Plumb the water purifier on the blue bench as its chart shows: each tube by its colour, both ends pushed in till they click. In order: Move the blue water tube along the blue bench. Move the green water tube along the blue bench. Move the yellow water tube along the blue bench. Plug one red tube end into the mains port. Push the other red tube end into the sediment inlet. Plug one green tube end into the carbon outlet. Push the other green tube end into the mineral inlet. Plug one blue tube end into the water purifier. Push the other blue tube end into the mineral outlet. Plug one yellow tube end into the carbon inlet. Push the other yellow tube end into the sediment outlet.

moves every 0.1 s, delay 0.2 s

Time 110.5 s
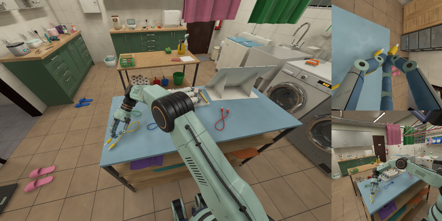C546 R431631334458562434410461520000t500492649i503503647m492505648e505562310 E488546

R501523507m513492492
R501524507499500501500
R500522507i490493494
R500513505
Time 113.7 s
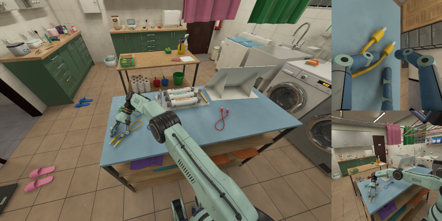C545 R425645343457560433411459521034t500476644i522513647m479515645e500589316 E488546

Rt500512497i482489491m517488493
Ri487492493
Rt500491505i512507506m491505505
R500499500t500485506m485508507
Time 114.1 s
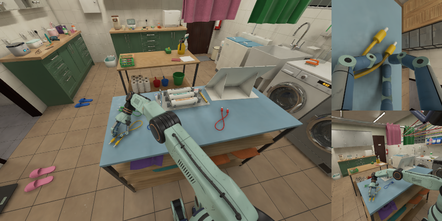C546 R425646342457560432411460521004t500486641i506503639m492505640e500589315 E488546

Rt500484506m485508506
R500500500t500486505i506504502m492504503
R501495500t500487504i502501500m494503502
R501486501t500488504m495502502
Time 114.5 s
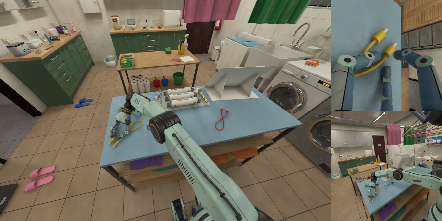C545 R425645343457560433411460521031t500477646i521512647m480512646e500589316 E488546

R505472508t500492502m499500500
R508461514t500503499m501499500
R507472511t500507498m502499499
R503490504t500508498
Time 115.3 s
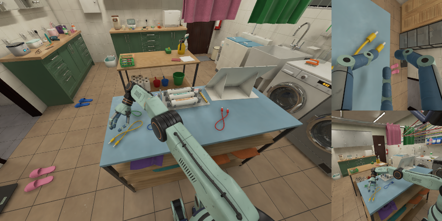C545 R428631347457560433411460521035t500474647i522513647m478513646e502588316 E488546

R524498505500508490500t500504500i497498500m503499500
R531498506501511488500t500504499i495497498m505497498
R533498505501511488500t500500501i500500501m500499501
R532498506501511488500t500504498i495497498m505497498
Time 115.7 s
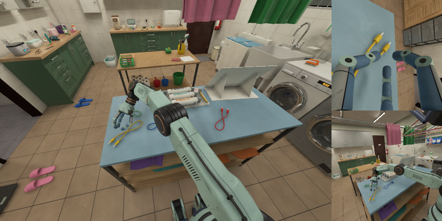C546 R436631349457565437410470531026t500479646i518510646m482511646e507572316 E488546

R531498506501511488500t500499501i502501501m499501501
R533498507503511488500m499501501
R535498507505511489500
R536498507506511489500
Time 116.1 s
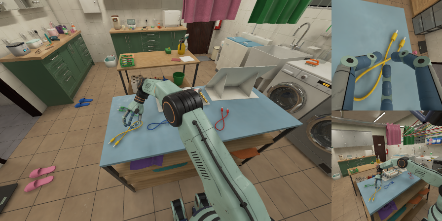C546 R450630351459574446413485546023t500480646i517510646m483510646e515557313 E488546

R537499507506510489500
R537499507507510490500
R535498506506512490500
R523498504498525486500
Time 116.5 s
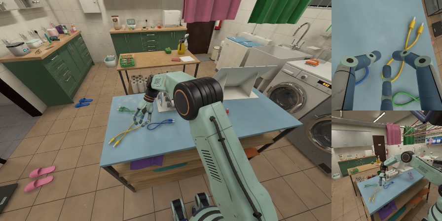C546 R467630355463584460420493559026t500479647i518510646m482511646e523544308 E488546

R508499502488538482500
R500501501482545480500
R499501500481547480500
R500500500482548481500
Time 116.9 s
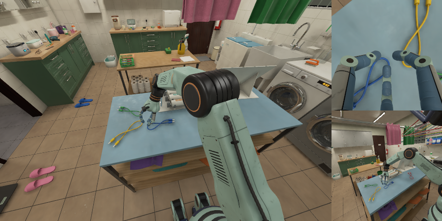C545 R473630356466587466460519589026t500479647i518510646m482511646e526540305 E488546

R502499500483546482500
R518499503493534485500
R536499507505520488500
R546498508510513490500
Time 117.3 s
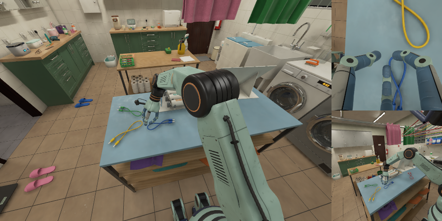C546 R476630357467589469527541587026t500479647i518510646m482511646e528538304 E488546

R548499508512512490500
R548499509512511490500
R549499510513511491500
R551499510513511491500
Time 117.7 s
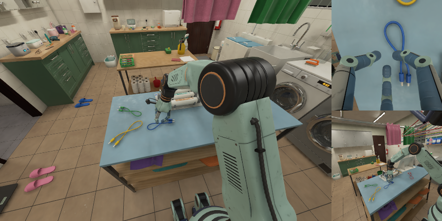C545 R496630361476597489548521585026t500479647i518510646m482511646e535528296 E488546

R552499509513511491500
R552500510513510492500
R552500510514510492500
R552500510514510492500
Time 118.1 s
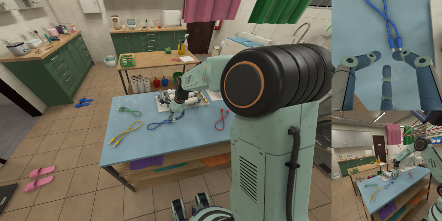C545 R519630366488599511563499577026t500479647i518510646m482511646e542521288 E488546

R552500510513510493500
R552501510513510494500
R553501511513509494500
R553500511513509495500
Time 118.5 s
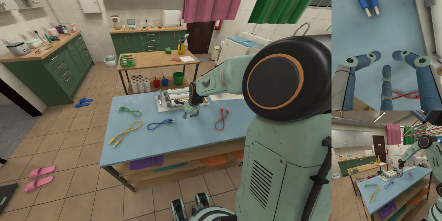C545 R542630371500595531573478564026t500479647i518510646m482511646e547518283 E488546

R553501511513510496500
R552501510512512498500
R550501510512514500500
R550501510513515502500
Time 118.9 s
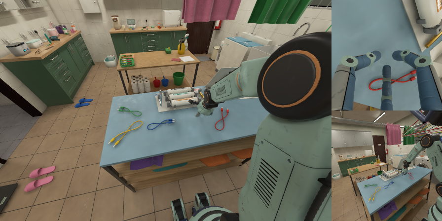C545 R566630376511587547581464547026t500479647i518510646m482511646e552517282 E488546

R548502510512513503500
R540501508509510502500
R529500506507507501500
R523499505506506500500
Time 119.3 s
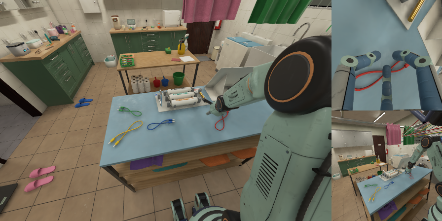C546 R585631380518579558589462524026t500479647i518510646m482511646e556519285 E488546

R521500504505506500500
R521500504505505500500
R526501505507506501500
R539502507510510502500
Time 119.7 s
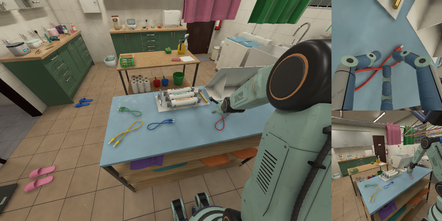C546 R594630382522574563591461514026t500479647i518510646m482511646e559520287 E488546

R539502507510510502500
R522500504506505501500
hold
hold
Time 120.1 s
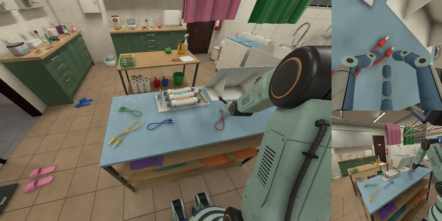C546 R607631385528567569593463499026t500479647i518510646m482511646e564523291 E488546

hold
R499510506500499500500
R498520512500498500500
R498524514501498500500
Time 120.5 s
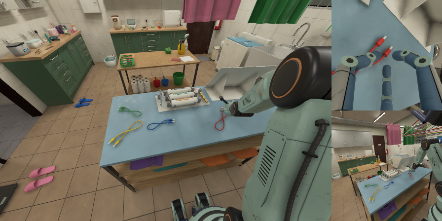C545 R607632386528567569593463499026t500479647i518510646m482511646e565524292 E488546

R498522513501498500500
R498520509500498500500
R499517507500498500500
R499515504
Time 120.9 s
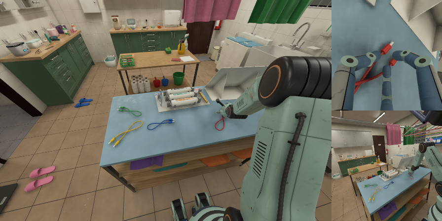C545 R607642391525567570593463502026t500479647i518510646m482511646e567531300 E488546

R500510501
R500507499t500499500
R500506500500500500500
Rt500497501m497498500
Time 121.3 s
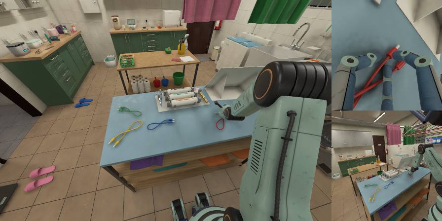C545 R607645392525566571593462502024t500481646i518510646m484512646e568534303 E488546

R501505500t500496502m497497501
Rt500501502i496498501m501495501
R501504500t500502501i496498500
Rt500503501i496498500m503495500
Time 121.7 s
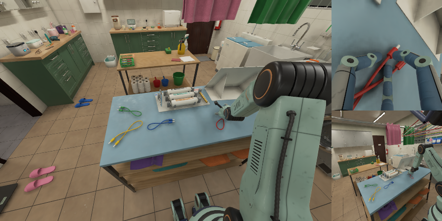C545 R606645392525566571593462502023t500482646i518510647m484512647e568534303 E488546

Rt500504501i495497500m504495500
R500504501t500504501i495497500m504495500
R500505501t500504501i495497500m503495500
Rt500504501i495497500m504495500
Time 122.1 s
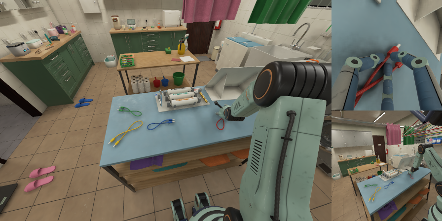C545 R607646392525566571593462503011t500488646i512507647m489509647e568534303 E488546

Rt500504501i495497500m503495500
Rt500505500i495497499m504494499
Rt500506499i494497499m505493499
Rt500501499i494497499m500495499
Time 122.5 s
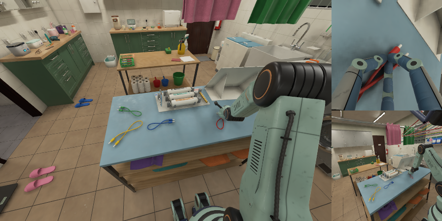C545 R606646392525566571593462503003t500493647i508504647m492509648e568534303 E488546

Ri494496499
Rt500503498i496497498m503494497
R500497500t500509496i491494494m510490494
R500488500t500515493i484491488m517486489
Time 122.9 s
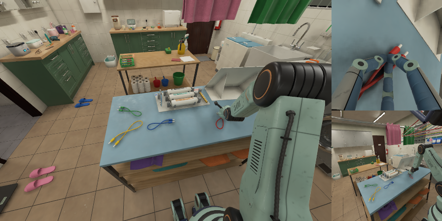C545 R607646392525566571593462503001t500493647i505503648m492508648e568534303 E488546

R498470500t500517492i482490487m519485487
R493455498499501501500t500511494i489493492m513489491
R480454494498502505500t500510494i490494493m512489492
R470464491496503508500t500510495i491494494m511490493
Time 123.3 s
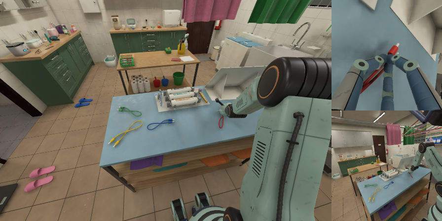C546 R605634392525567570593463502000t500494648i504503647m493508648e565527296 E488546

R474478492496503506500i490494493m512489492
R482488495497502504500t500513494i488493492m514489491
R486494496498501504500t500511494i490494493m512490492
R489495497498501503500t500510495i491494494m511490493
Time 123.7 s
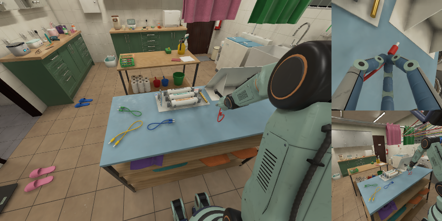C545 R595623388522572566596471500000t500493648i504503647m493508648e559520287 E488546

R493497498
hold
hold
hold
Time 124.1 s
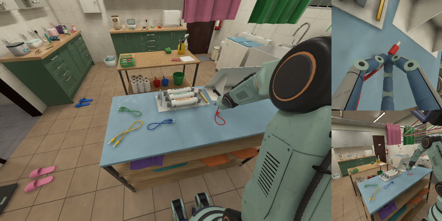C545 R592621387521573565596473499000t500493648i504503647m493508648e558519285 E488546

hold
hold
hold
hold
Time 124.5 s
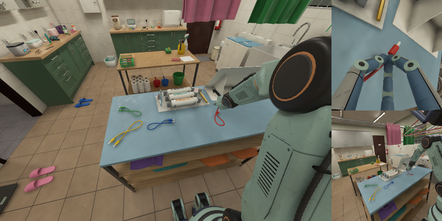C545 R592622387521573565596473499000t500493648i504503647m493508648e558519285 E488546

R496498498500499502500
R492496496499500503500
Re499498496
hold
